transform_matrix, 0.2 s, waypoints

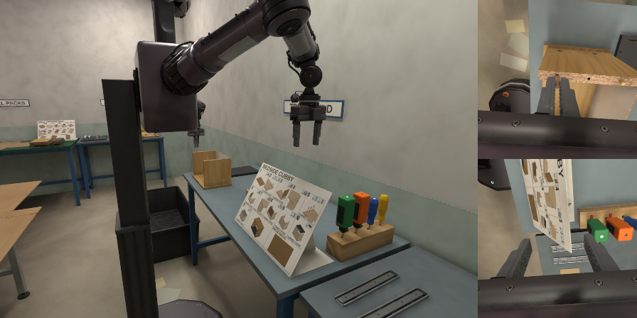R 446 -288 412, 0 0 -100, 100 0 0, 70. L 334 741 229, 0 0 -100, 100 0 0, 6. Base. Camera -90 -929 556, 40 88 -24, 91 -41 0
right matrix: 0.005 1.000 -0.003 0.446 1.000 -0.005 0.002 -0.288 0.002 -0.003 -1.000 0.412; gripper: 0.070
left matrix: 0.001 1.000 -0.003 0.334 1.000 -0.001 -0.003 0.741 -0.003 -0.003 -1.000 0.229; gripper: 0.006
base: 0.000 0.000 0.000

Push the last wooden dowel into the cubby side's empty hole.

right matrix: -0.006 1.000 -0.005 0.446 1.000 0.006 0.001 -0.288 0.001 -0.005 -1.000 0.412
left matrix: -0.002 1.000 0.004 0.334 1.000 0.002 0.002 0.740 0.002 0.004 -1.000 0.229; gripper: 0.000
base: 0.000 0.000 -0.001
